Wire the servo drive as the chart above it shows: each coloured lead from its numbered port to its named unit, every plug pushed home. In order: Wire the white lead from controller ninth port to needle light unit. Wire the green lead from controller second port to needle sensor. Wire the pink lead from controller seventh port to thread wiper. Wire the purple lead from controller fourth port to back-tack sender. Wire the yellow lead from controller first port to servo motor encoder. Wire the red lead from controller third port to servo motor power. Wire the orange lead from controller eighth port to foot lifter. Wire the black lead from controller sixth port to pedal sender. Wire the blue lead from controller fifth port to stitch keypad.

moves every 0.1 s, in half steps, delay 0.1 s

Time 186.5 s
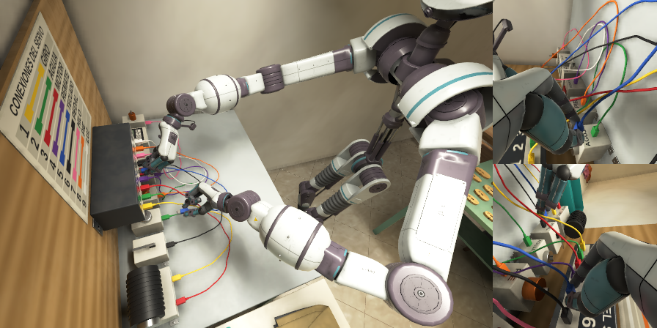C549 R436668378432566469535493407002t522542653i524573656m509556579e547630489 L473690351428565475537504407002t520460654i524428655m509445581e611627277

R496502499499502504500t503525491i504475490
R493504499499502507500t503526490i504473489
R490502496
R487504497
R487504497
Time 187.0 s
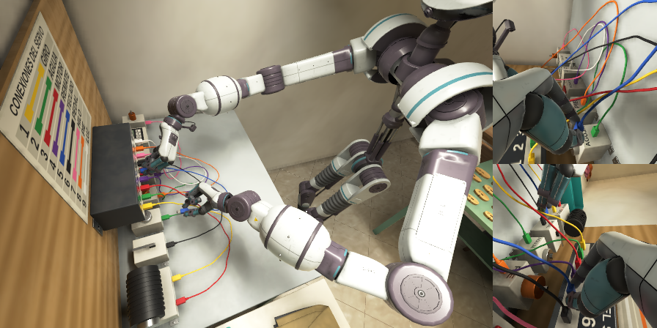C549 R435669377429564469535493407001t521543653i524573655m509556579e548631489 L473690351428565475537504407002t520460654i524428655m509445581e611627277

R487504497 L499502501
R486506495
R481506494
R481506494
R483506495
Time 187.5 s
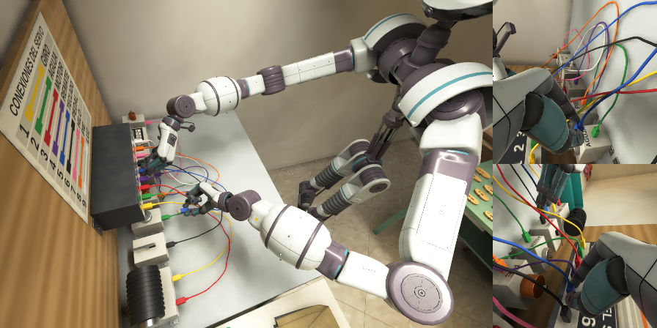C549 R434669377429564469535493407000t522544653i524573655m509556579e547630487 L473690351428565475537504407002t520460654i524428655m509445581e611627277

hold
hold
hold
R489506498t502523492i504475490
R493504499t501510497i502489496
R497504500t500499500i499500500
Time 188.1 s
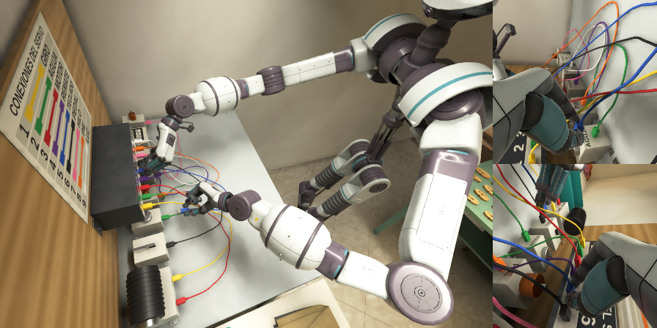C549 R433669377430564469535493407000t522543653i525573655m509556579e547630486 L473690351428565475537504407002t520460654i524428655m509445581e611627277

R499504501i500501500
Rt500499500
R501500501i500501500
R513494503t500498500i500501500 L500500500
R526484510t501496500i500503500
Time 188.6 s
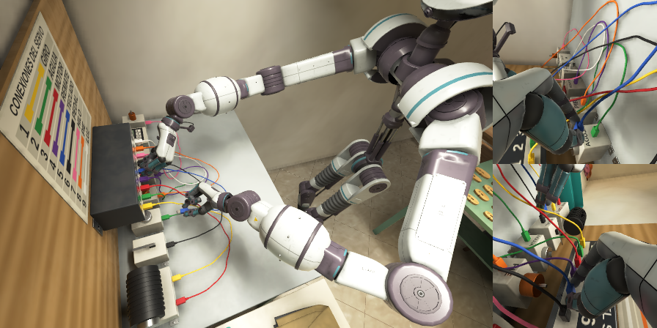C549 R434668377429563469535493407003t521542653i524575656m509556579e547630487 L473691351428565475537504407002t520460654i524428655m509445581e611627277

R544472517t501496500i500503499e508498560 L501496501
R555464525500502500500t501498500i500501500m500500501
R560468529500512500500t500497500i499504499m500499507
R559482533500520497500t499498500i499503500m500498509 L503502500
R556494539500528497500m500500506
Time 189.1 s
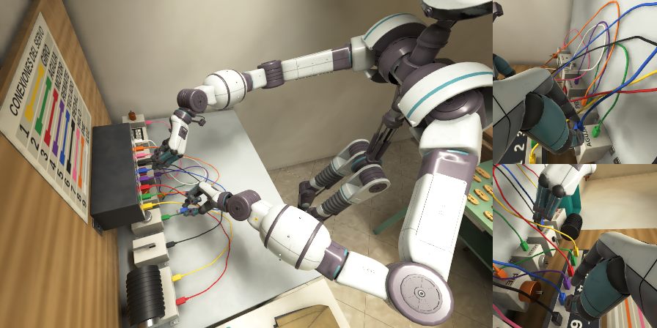C549 R445662382428563472531494405009t522537653i524578655m509555581e549630503 L473690351428565475536504407002t520460654i524428655m509445581e611627277

R554500548500534500500m500501505
R557506559500538500500m500501504
R558506573500540500500m500500503 L499500504
R556508584500540500500m500500503 L497498521
R555514589500538500500 L493500542
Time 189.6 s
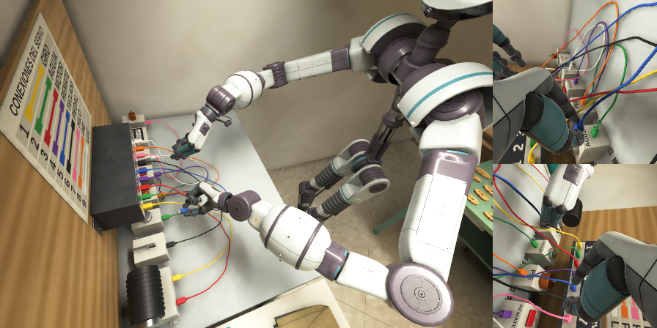C549 R459662397424564495502494400012t521536653i523581655m509555590e560640518 L473690351428565475536504407002t520460654i524428655m509445581e611627277

R554518593500536500500m500500502 L488504564t501492498i501508498
R552520595501534499500 L485506580t501493498i501507498
R550522595501532499500 L483504589t501492498i501508498
R547522595503532500500 L480504592t501493498i501507498
R547524595503534500500 L477504595
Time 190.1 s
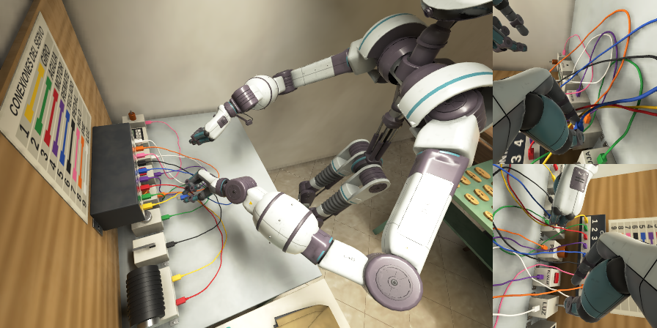C549 R473666422426565518471493404012t521536653i523581655m509555593e578654530 L470691368428565475536504407002t520460654i524428655m509445581e604636286

R547526595501534499500 L476504599t501492498i501508498
R545528594501532499500 L475504601t502490498i502510497m500499499
R542528594503532500500 L471504602t502489497i502511496m500499498
R541532592504534498500 L468506605t502488497i502512496
R541534590503534497500 L467504607t502486496i502513496
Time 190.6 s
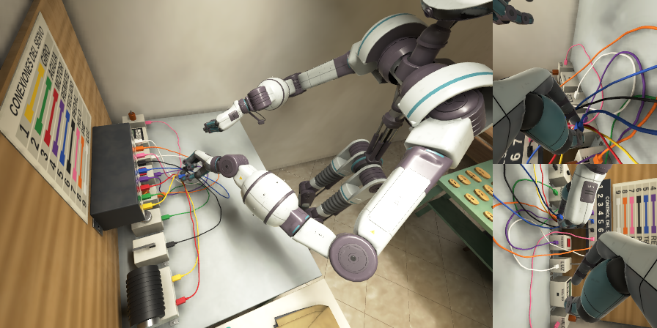C549 R486672447434565538446494416012t521536653i523581655m509555593e595662540 L463692393428565475537504407002t521460654i524429655m509444580e592648304

R536534586503536497500 L467504607m500500499
R534534579503536500500 L464504607
R530536572503536500500 L462506606
R525538565503536497500e531518495 L458506605t502486496
R517538553503536497500 L457506603
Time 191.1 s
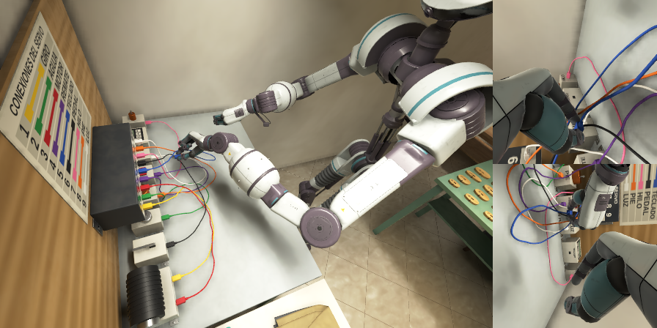C549 R496680469449565556423495436012t521536653i523581655m509555593e609667544 L454694421429565475537504407002t520459653i525429655m509444579e579654328

R514540542503538497500 L456508600
R512546529503534497500 L452510596
R507544519501526499500 L446510594
R502542510501516499500 L439512587
R502538504 L434518575
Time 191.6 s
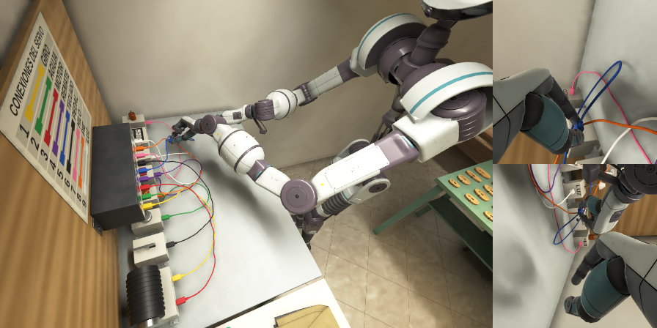C549 R500689480468565569408496461012t521536653i523581655m509555593e613673538 L441696446429565475537504407002t520459653i525429656m509444579e567654354

R500526500 L433524548
R499512499 L437530519
R499504499 L446534495
L454532486
L468526485
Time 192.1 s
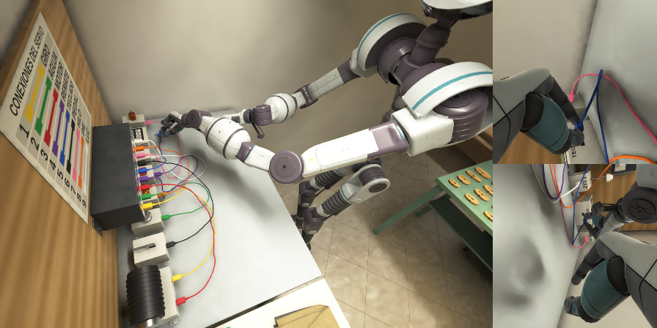C549 R500695481471565570407497464012t521536653i523581655m509555593e614675536 L425702457429565474537504407002t520459653i525429656m509444579e559646375

L478516489
hold
Lt502490498i501510497
Lt502493499i501507498
Lm500500501
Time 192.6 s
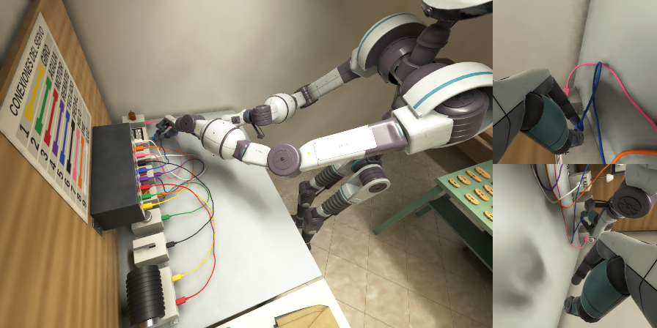C549 R500695480471565570407497464012t521536653i523581655m509555593e614675536 L421706455428565475536504407002t520459653i524428656m509444579e557644379

Lm500500502
Lt501492498
R501500501
R501502501 L500502500
hold
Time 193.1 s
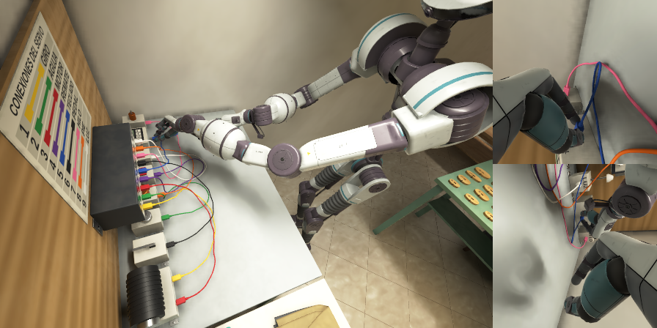C549 R500695481471565570407497464012t521536653i523581655m509555593e614675536 L421706455428565475536504407003t520460654i525428656m509444581e557644379

hold
hold
L499500501501498499500
L497498500503496500500
L496498502504494501500
L494498500506494500500
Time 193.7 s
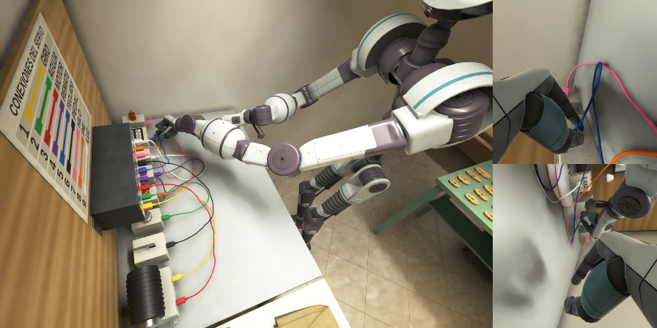C549 R500695481471565570407497464012t521536653i523581655m509555593e615675537 L420706455429566475538505407003t520460654i525428656m509444581e557644380

L491498498506496500500
L490496496
L490500496500498500500
L489500498
hold
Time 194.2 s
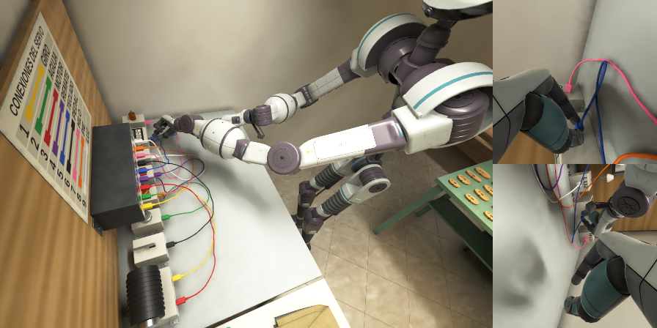C549 R500695481471565570407497464012t521536653i523581655m509555593e615675537 L418706454430566474541508409003t520460654i525428656m509444581e557643382

Li501508498m500501501
Lt501490497i501509497m500501500
Lt501489497i501511497m500500499
L497502497t501486496i502514495
R500500500 L497504495500504506500t502479493i504521492
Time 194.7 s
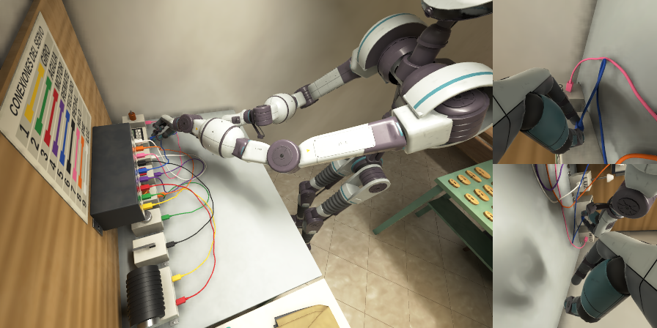C549 R500695481471565570407497464012t521536653i523581655m509555593e615675537 L418706455430566474541508409002t521459654i524428656m509445580e556643383

L497506495499506510500t503473490i505527488
L495506493499506510500t502472490m500500499
L491504495
L490504494500502503500t503473490
L488504495
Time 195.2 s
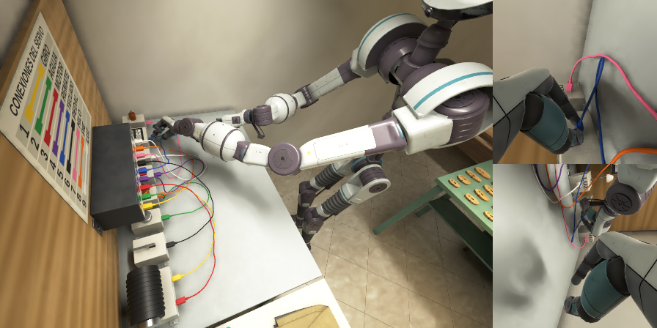C549 R500695480471565570407497464012t521536653i523581655m509555593e615675537 L417707454426562476537510408001t520459653i525429655m509444579e557644382

L487504494
L484502494
L484504494
L483506493
L481508491
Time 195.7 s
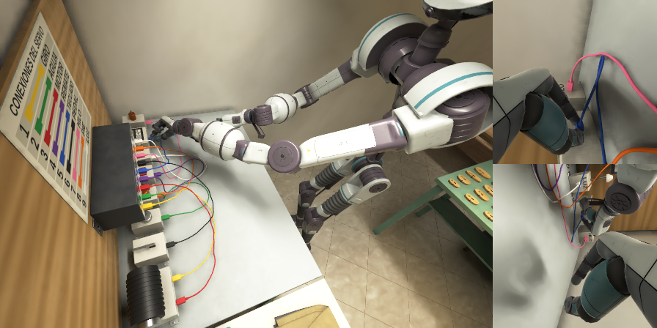C549 R501695481471565570407497464012t521536653i523581655m509555593e615675537 L416707454425562477537510408001t521459653i525430655m509445579e557643383

L485506492
L487506491
hold
hold
L490506494t502479493i503520492
L494504495t501493498i501507498
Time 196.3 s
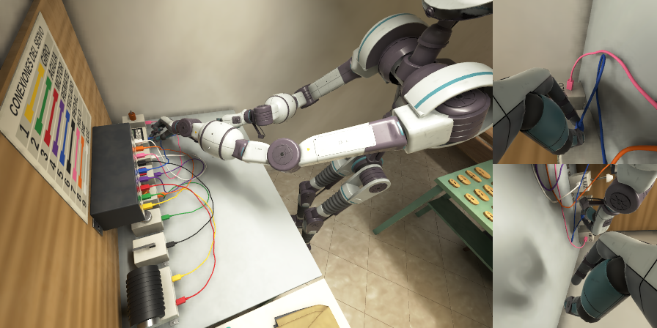C549 R501695481471565570407497464012t521536653i523581655m509555593e615675537 L415707454425562477537510408001t521459653i525430655m509445579e556642383

L497502495t500501500i501500500
L500502497i500499500
L500502497t500501500
L503500500i499500500
L514492505t500503500i500498500
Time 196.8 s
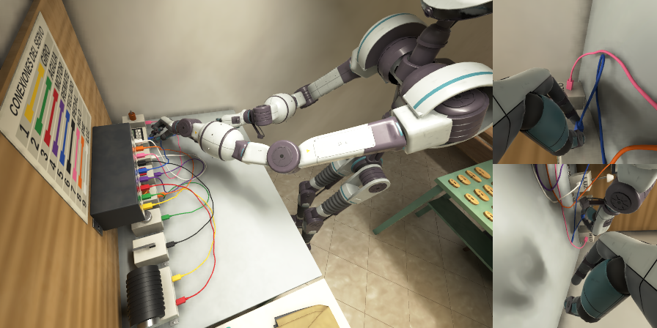C549 R500695481471565570407497464012t521536653i523581655m509555593e614675537 L415707453425562477537510408005t521461653i524427655m509445579e556643382

R503498500 L529482510t500501500i500500499
L545468516t500504500i500496499m500500501
R503498500 L553454515t501506500i499491500m500500502
L560440508499496501500t500509500i498488500m500501509e525532450
R501498501t500498501i499502500 L561430495497494503500t500510500i498488500m500501506
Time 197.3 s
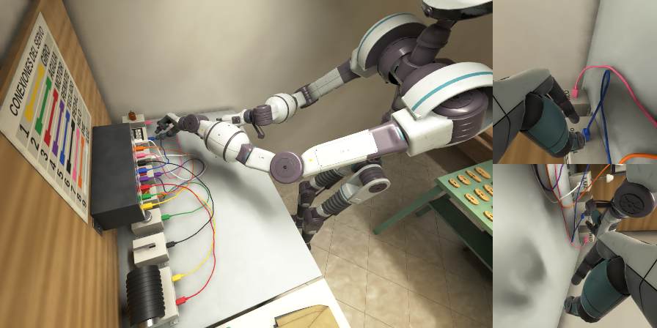C549 R501695481471565570407497464012t521536653i523581655m509555593e615675537 L424701456425562477537510408011t521465653i524423655m509445580e561649375

R499494501t500494501i499505500 L560422478497492503500t500511500i498489500m500503506
R496488502t500491500i499508499 L559422464497490503500t501511500i499489500m500501505
R493478502t500489500i499510500 L559428445496490502500t500509500i499490500m500500506
R490470505t500489500i499511500 L560438433496490502500t500505500
R489466506t500490500i499510500e481488507 L558444423496490502500
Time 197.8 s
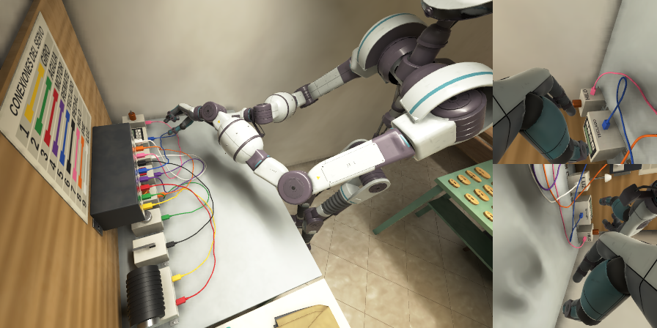C549 R500693481471565570407497464024t521527653i522588655m509555593e614674537 L439682450425560470543509410034t521481653i521405655m509447591e568656360

R489466506 L559452421496490502500
R489468506 L557458414496492502500
R488472508 L557464412496492502500
R489474506 L555468407497492503500
R489474503 L555468407497492503500e540496418
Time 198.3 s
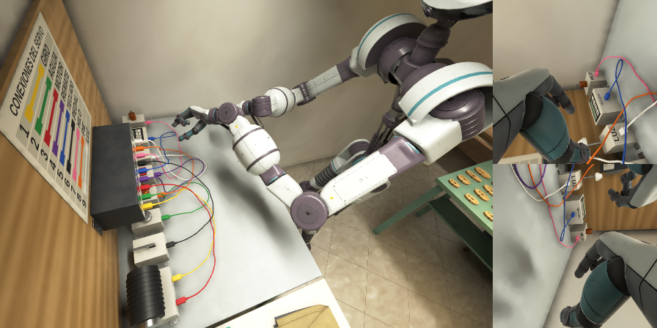C549 R497684483471565570407497464038t521518653i521598655m509555593e610672538 L455669428426557464549507413038t521483653i521402655m509446593e577659339

R490476505 L552472405496492502500
R489478506 L552476405496492502500
R489482506 L552482402497492500500
R489480506 L552482402497492500500
R490480505 L551482401496492502500
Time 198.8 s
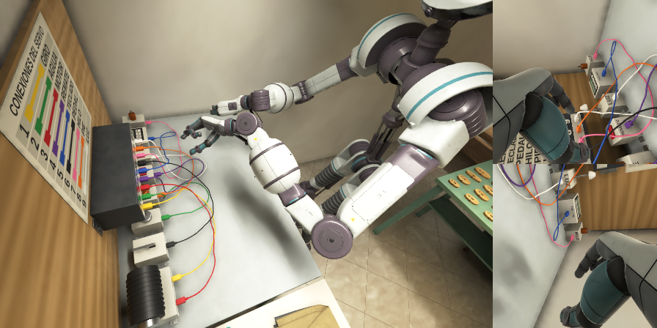C549 R494678484471565570407497464038t521518653i521598655m509555593e606670538 L469662404428555458554506416038t521483653i521402655m509446593e590658318

R490482505 L551486401496492502500
R489484506 L549488399496492502500
R488484508 L546490399497492500500e563464420
R489484506 L545494398496492502500e566460420
R488484505 L545496398497490503500e571458424
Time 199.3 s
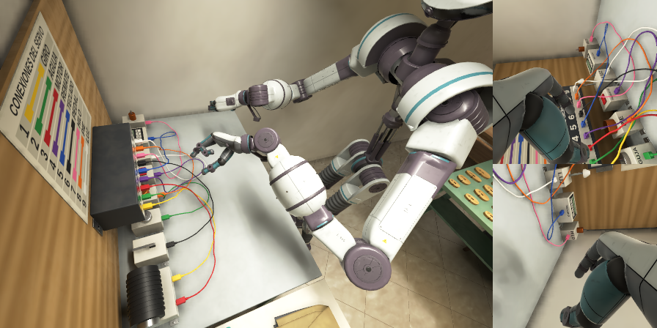C549 R491674486471565570407497464038t521518653i521598655m509555593e604669538 L483658378429552452559505419038t521483653i521402655m509446593e606651297

R486486506 L545504398497490503500
R485482508 L542504398496490502500
R484486509 L538518403495488503500
R481488510 L530528412495486503500
R478490513 L520542435495488503500
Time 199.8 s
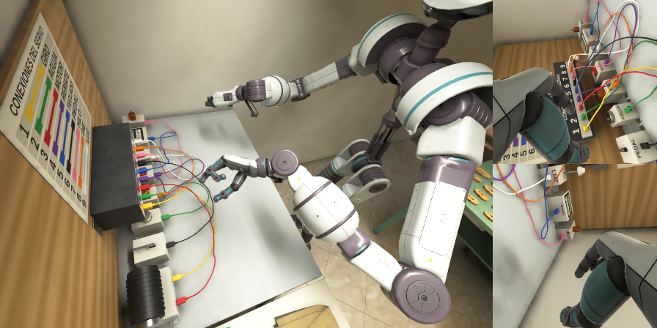C549 R488670487471565570407497464038t521518653i521598655m509555593e601667539 L494658351432549445565504424038t521483653i521402655m509446593e625640279

R478490513 L510546458496492502500
R484494509 L503542481
R489496506 L501526493499498501500
L500514500
hold
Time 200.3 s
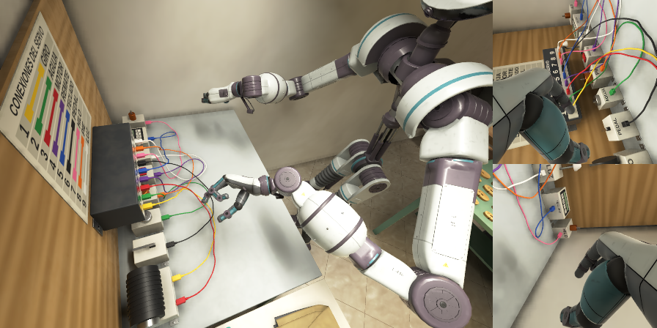C549 R483668490471565570407497464038t521518653i521598655m509555593e598665539 L498668341435546440569504428038t521483653i521402655m509446593e634640277

hold
hold
hold
hold
hold
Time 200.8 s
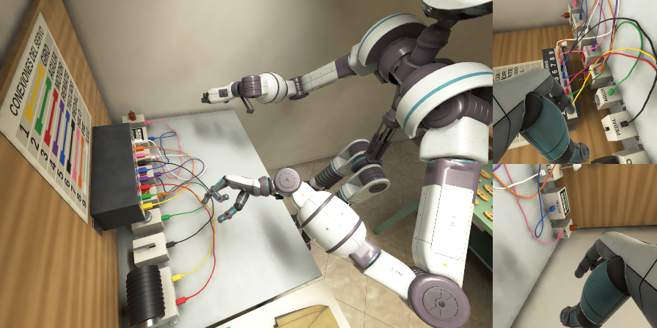C549 R483668490471565570407497464038t521518653i521598655m509555593e598665539 L498669341435546439570504428038t521483653i521402655m509446593e634640277

hold
hold
hold
hold
hold
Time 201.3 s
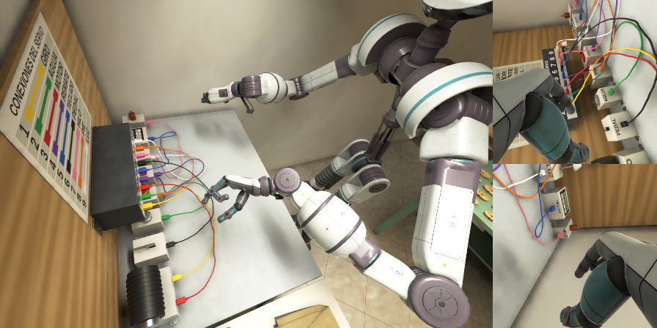C549 R483668490471565570407497464038t521518653i521598655m509555593e598665539 L498669341435546439570504428038t521483653i521402655m509446593e634640277

done
